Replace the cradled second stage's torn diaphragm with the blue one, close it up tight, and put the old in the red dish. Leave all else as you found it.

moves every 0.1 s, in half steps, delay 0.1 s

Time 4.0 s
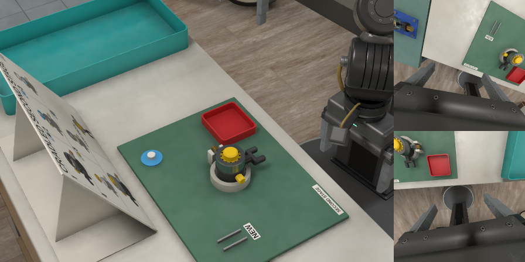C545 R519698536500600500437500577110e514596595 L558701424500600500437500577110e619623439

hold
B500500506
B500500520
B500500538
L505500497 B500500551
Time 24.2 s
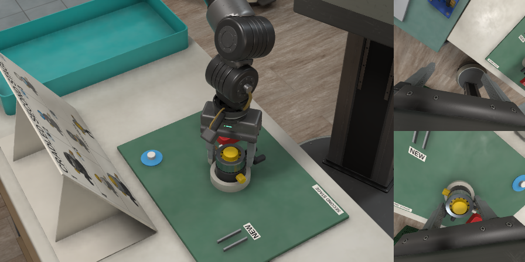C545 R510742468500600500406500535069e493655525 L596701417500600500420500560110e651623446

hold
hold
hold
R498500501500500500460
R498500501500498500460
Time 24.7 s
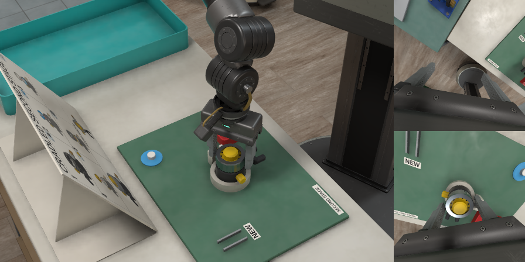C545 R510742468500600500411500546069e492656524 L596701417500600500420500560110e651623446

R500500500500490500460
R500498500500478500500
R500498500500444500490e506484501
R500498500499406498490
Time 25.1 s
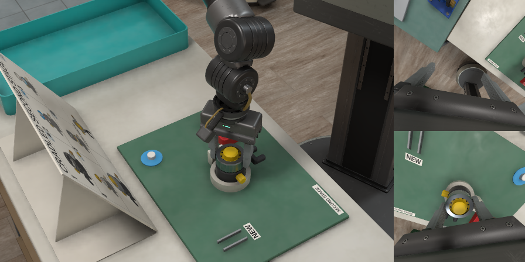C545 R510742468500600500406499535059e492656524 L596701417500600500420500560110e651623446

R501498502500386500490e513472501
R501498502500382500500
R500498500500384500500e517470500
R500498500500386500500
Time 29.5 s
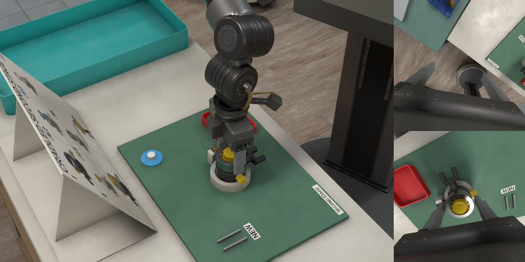C545 R510742468500600500527500404069e493654525 L596701417500600500420500560110e651623446

R500500500500616500500e502498499
R500500500500616500500e502500499
R500500500500618500500e500500500
R500500500500616500500e500502500
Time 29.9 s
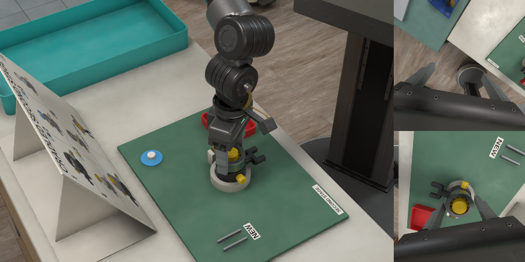C545 R510742468500600500447500415069e493654525 L596701417500600500420500560110e651623446

R500500500500616500500e500500500
R501500502500618500500e500502500
R500498500500616500500e500500500
R500500500500614500500
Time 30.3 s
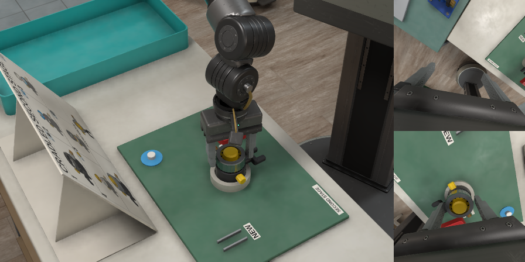C545 R510742468500600500402500482069e493654525 L596701417500600500420500560110e651623446

R500500500500598500500e496508501
R499500503499574498500e500496500
R498498501500540500500
R500498500500514500500
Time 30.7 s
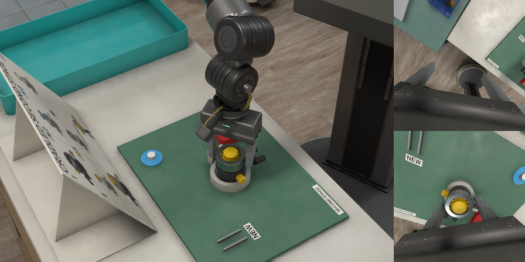C545 R510742468500600500410500544069e492655525 L596701417500600500420500560110e651623446

hold
hold
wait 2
R501500502500498500460
R501500502500498500460
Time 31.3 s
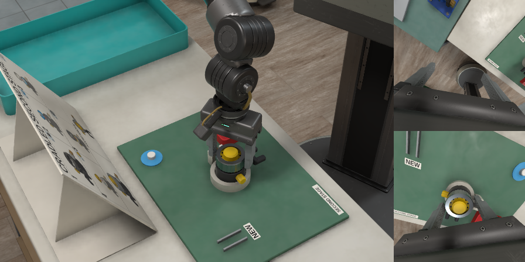C545 R510742468500600500411500546069e493654525 L596701417500600500420500560110e651623446

R500500500500492500460
R500500500500478500460
R500500500500442500490
R500500500500406500490e511474502
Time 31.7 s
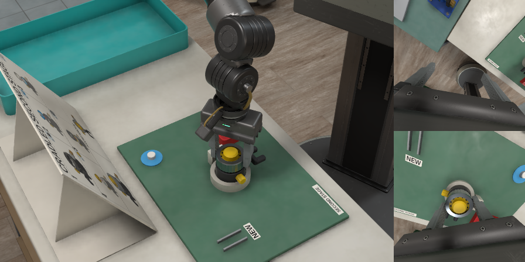C545 R510742468500600500408500539059e493654525 L596701417500600500420500560110e651623446

R500500500500388500490
R500500500500384500500
R500500500500384500500
R500500500500382500500e520470501
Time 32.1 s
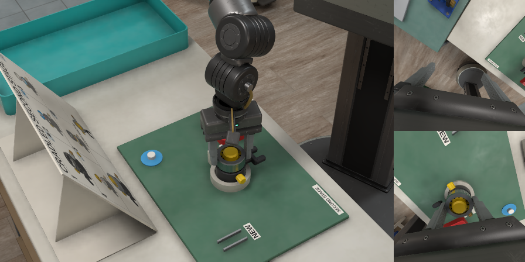C545 R510742468500600500405500468059e495649525 L596701417500600500420500560110e651623446

R500500500500384500500e517476500
R500500500500382500500
R501500502500384500500e501496502
R501500502500384500500e497504499
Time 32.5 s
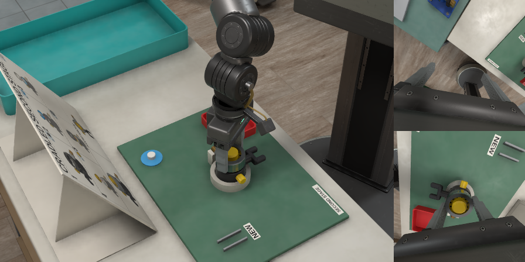C545 R510742468500600500461500408059e498644525 L596701417500600500420500560110e651623446

R501500502500384500500e500500500
R501500502500382500500e502502496
R501500502501386502500e499504498
R501500502501384502500e499504498
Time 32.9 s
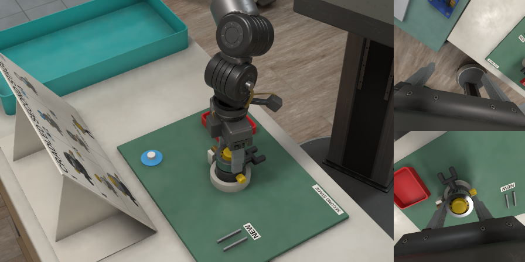C545 R510742468500600499542500409059e498644525 L596701417500600500420500560110e651623446

R501500502502382499500e500502500
R501500502502384499500e500500500
R501500502500384500500e500500500
R499500503500382500500e500500500
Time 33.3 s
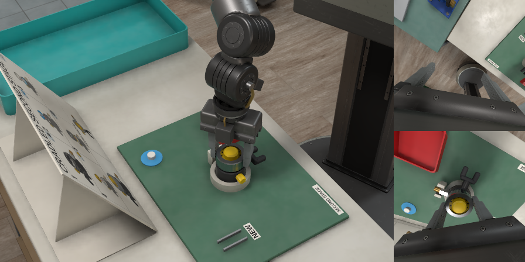C545 R510741468500600500595500470059e498644525 L596701417500600500420500560110e651623446

R498500501500382500500e500500500
R498500501500384500500e500500500
R498498501500384500500e500500500
R498498501500384500500e499502498
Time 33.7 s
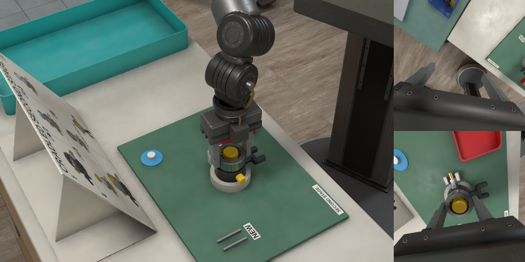C545 R510741468500600500586500551059e498644525 L596701417500600500420500560110e651623446

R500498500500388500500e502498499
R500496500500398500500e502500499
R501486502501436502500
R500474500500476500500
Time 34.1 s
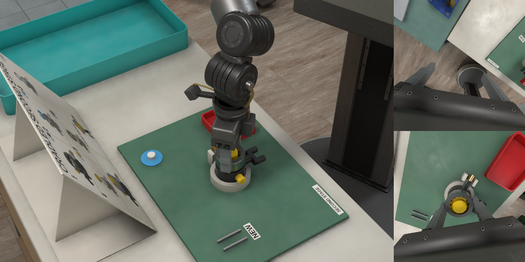C545 R510741468500600500524500597059e498644525 L596701417500600500420500560110e651623446

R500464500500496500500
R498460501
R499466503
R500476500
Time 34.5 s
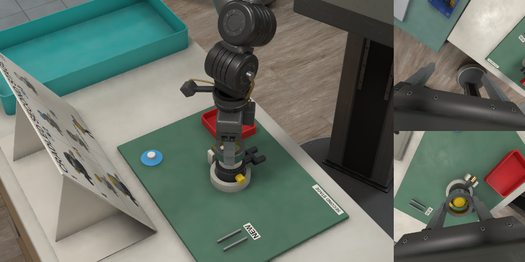C545 R510735468500600500513500599060e499640527 L596701417500600500420500560110e651623446

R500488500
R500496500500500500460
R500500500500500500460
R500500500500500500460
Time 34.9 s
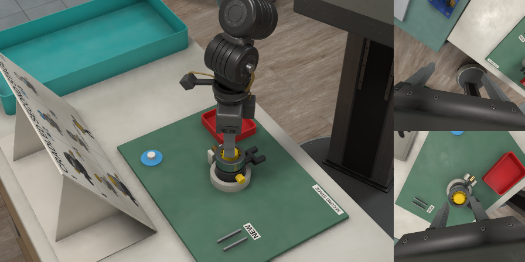C545 R510731469500600500513500599049e500638528 L596701417500600500420500560110e651623446

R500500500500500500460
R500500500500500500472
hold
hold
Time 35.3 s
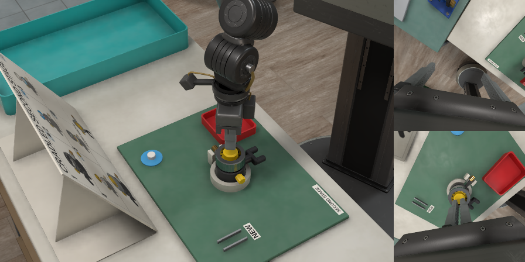C545 R510731468500600500513500599000e500638528 L596701417500600500420500560110e651623446

R500500500500500500540
R501502502500502500540
R501516502500512500540
R500532500500522500540
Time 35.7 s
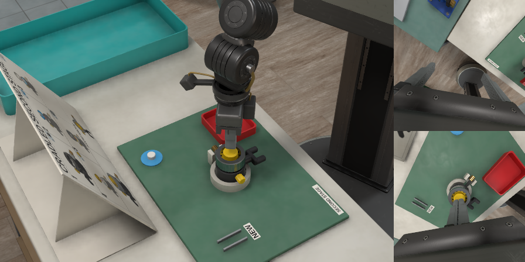C545 R510732468500600500515500599008e500638527 L596701417500600500420500560110e651623446

R500540500500528500540
R498536501500528500540
R498528501500518500535
R499530503
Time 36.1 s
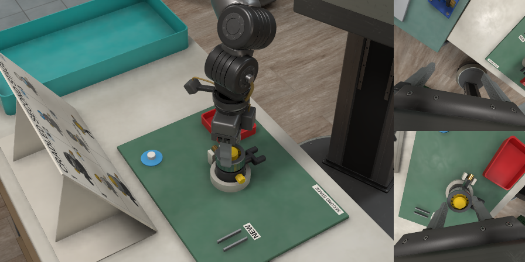C545 R510737468500600500533500594064e498643526 L596701417500600500420500560110e651623446

R501532504
R499512498
hold
R501498502
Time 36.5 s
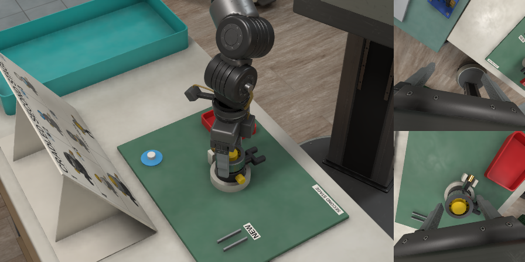C545 R510742468500600500534500594079e497646525 L596701417500600500420500560110e651623446

R500498500500500500460
R500500500500500500460
R500500500500500500460
R500498500500500500460
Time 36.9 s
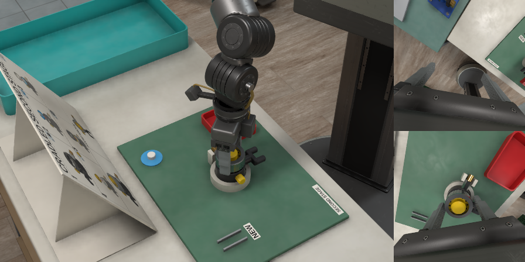C545 R510742468500600500534500594061e497646525 L596701417500600500420500560110e651623446

R498498501500500500490
R500498500500500500490
R500498500500506500490
R500498500500534500500
R501500502500568500500
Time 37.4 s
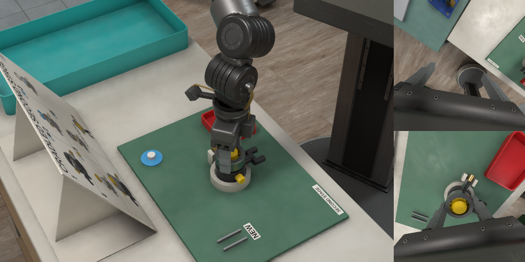C545 R510742468500600500535500594059e497646525 L596701417500600500420500560110e651623446

R501500502500592500500
R501500502500598500500
R498498501500574500500
R500498500500538500500
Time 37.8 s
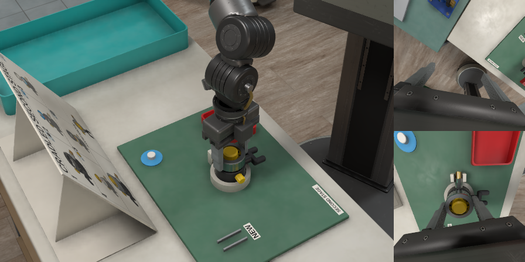C545 R510742468500600500580500560059e495650525 L596701417500600500420500560110e651623446

R500498500500480500500
R501498502500434500500
R501498502498412501500
R500496500498410501500
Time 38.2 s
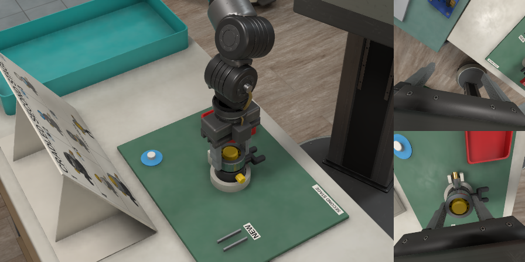C545 R510742468500600500577500564059e495650525 L596701417500600500420500560110e651623446

R500496500500408500500
R498496501500412500500
R500498500500444500500
R500498500500478500500
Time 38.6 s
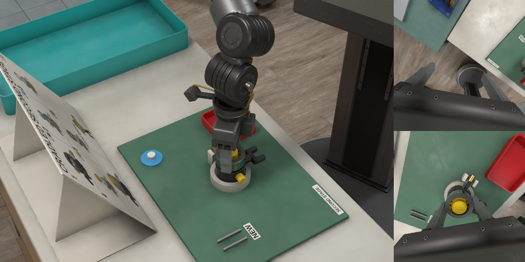C545 R510742468500600500522500597059e497646525 L596701417500600500420500560110e651623446

R500500500
hold
hold
hold
R500484500
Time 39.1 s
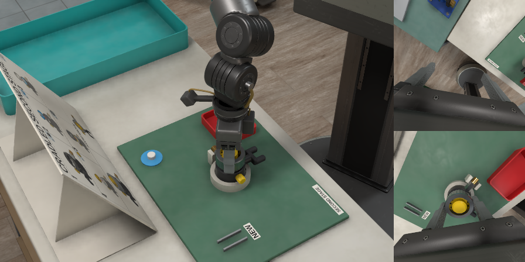C545 R510742468500600500513500599059e498645525 L596701417500600500420500560110e651623446

R500468500
R501460502
R501462502
R500470500
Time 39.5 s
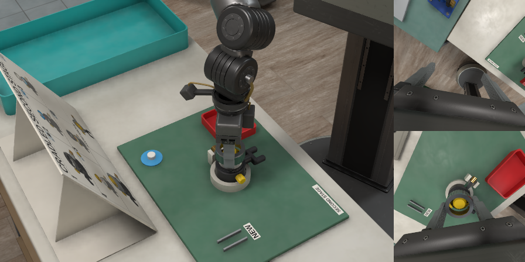C545 R510737468500600500513500599059e498642527 L596701417500600500420500560110e651623446

R500478500
R500488500
hold
hold
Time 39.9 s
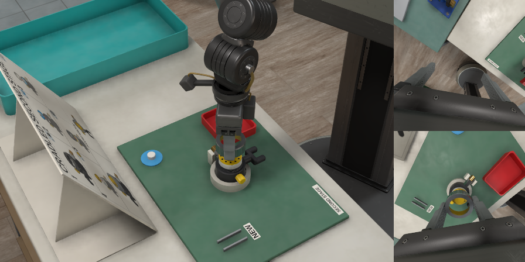C545 R510732468500600500513500599059e499639528 L596701417500600500420500560110e651623446

hold
hold
hold
R498502501
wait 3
R482496495
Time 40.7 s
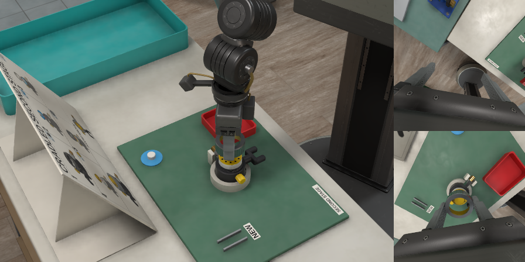C545 R510732468500600500513500599059e499639528 L596701417500600500420500560110e651623446

R462494487
R435498480
R417510475e494530487
R424526478e491542484
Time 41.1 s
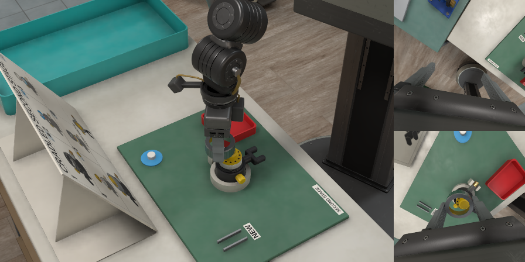C545 R502732466500600500513500599059e499640527 L596701417500600500420500560110e651623446

R443542484
R469564490
R491580497e484562484
R500574500e485560486
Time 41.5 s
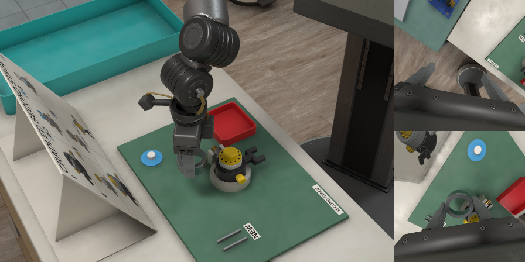C545 R490740462501600500513500599059e497650524 L596701417500600500420500560110e651623446

R500554500
R500534500
R501520502
R501512502
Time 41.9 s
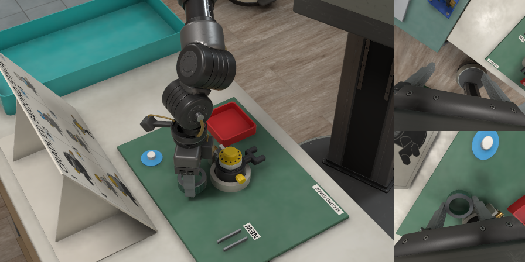C545 R490752462500600500513500599059e494659522 L596701417500600500420500560110e651623446

R500508500500500500510
R500504500
hold
hold
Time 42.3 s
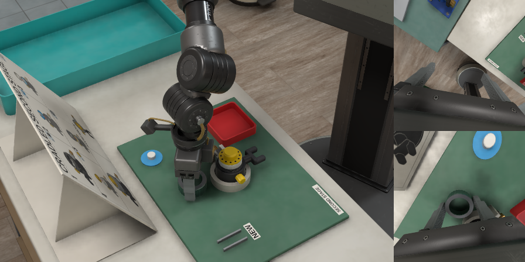C545 R490754462500600500513500599069e494660522 L596701417500600500420500560110e651623446

hold
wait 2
R500478500
R501452502
R511428505
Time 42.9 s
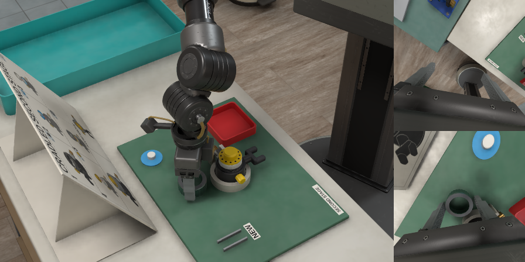C545 R490752462500600500513500599069e494660522 L596701417500600500420500560110e651623446

R526420509500500500493
R552424515
R574432522
R575452524
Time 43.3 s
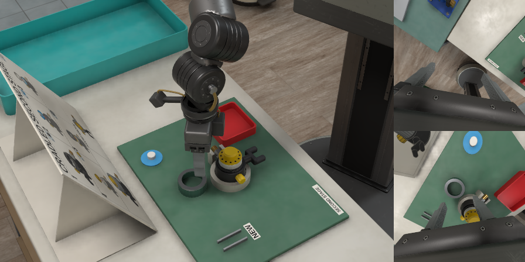C545 R498736465500600499513500599062e495648525 L596701417500600500420500560110e651623446

R560472519
R540492511
R525500507
R512506504
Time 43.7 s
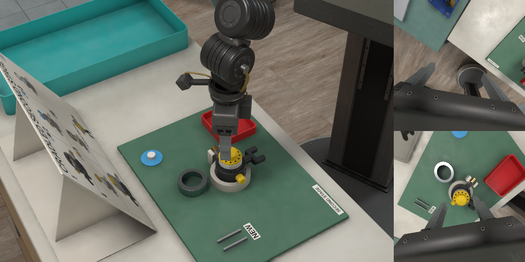C545 R509731468500600500513500599062e497642527 L596701417500600500420500560110e651623446

R506506501
R503504501
hold
hold
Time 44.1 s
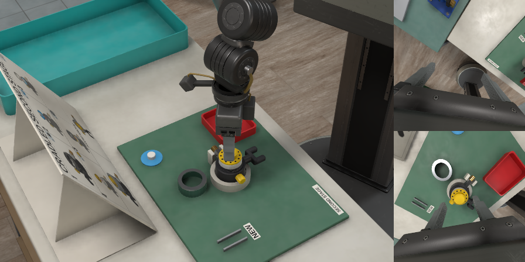C545 R510732468500600500513500599062e497642527 L596701417500600500420500560110e651623446

hold
R498516501
R499532503
R499538503
R501534502
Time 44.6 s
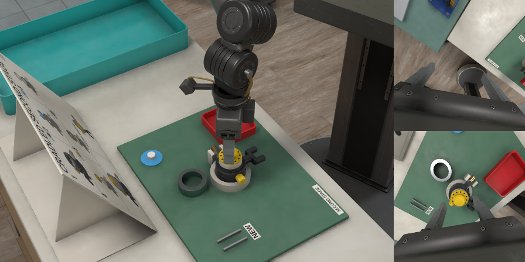C545 R510735469500600500513500599062e496644527 L596701417500600500420500560110e651623446

R500526500
R501518502
R500510500
R498506501
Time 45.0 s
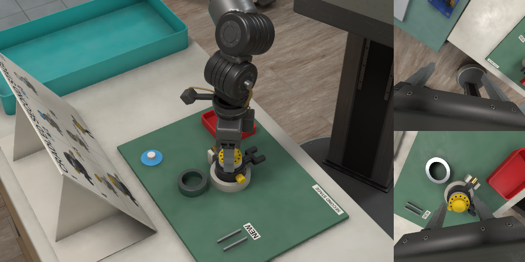C545 R510741469500600500513500599062e495648525 L596701417500600500420500560110e651623446

R500504500
hold
hold
R500500500500500500460
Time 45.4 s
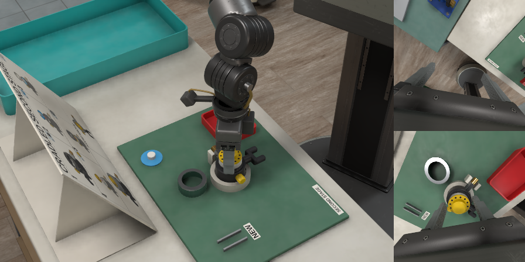C545 R510742469500600500513500599062e495648525 L596701417500600500420500560110e651623446

R498500501500500500460
R498500501500500500460
R500498500500500500460
R501498502500500500490
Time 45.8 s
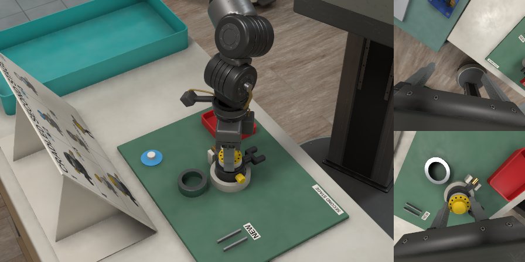C545 R510742469500600500513500599046e495648525 L596701417500600500420500560110e651623446

R501498502500500500490
R500500500500500500490
R500500500
hold
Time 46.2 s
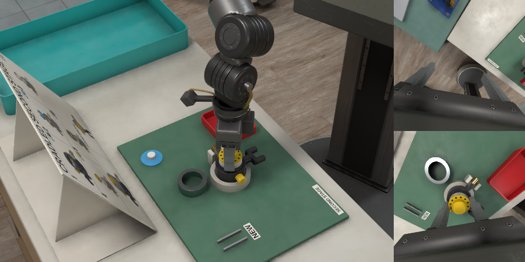C545 R510742469500600500513500599046e495648525 L596701417500600500420500560110e651623446

hold
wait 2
R501478502
R503458498
R517458483
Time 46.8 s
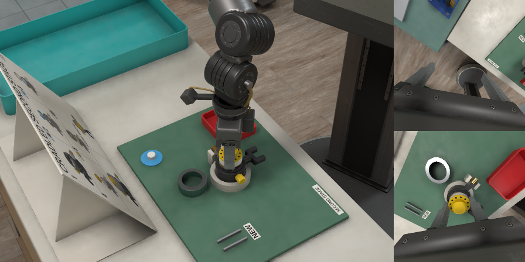C545 R510739469500600500513500599046e495647526 L596701417500600500420500560110e651623446

R538476467
R557506446
R568530433
R561550441
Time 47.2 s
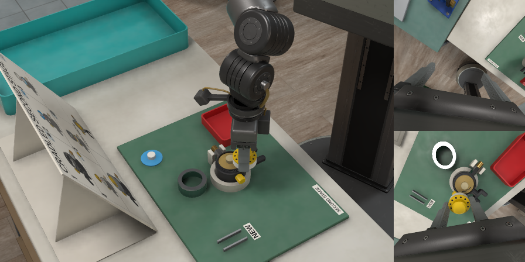C545 R519737461501600500513500599046e504646521 L596701417500600500420500560110e651623446

R545560456
R524562478
R505556494
R498542501
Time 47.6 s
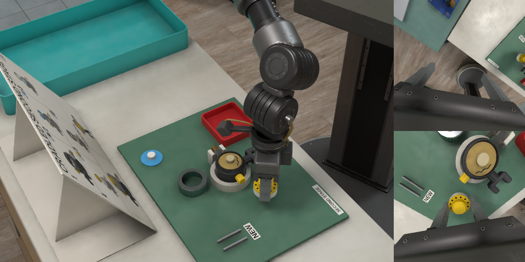C545 R527748453500600500513500599046e516657512 L596701417500600500420500560110e651623446

R498528501
R500516500
R500510500500500500510
hold
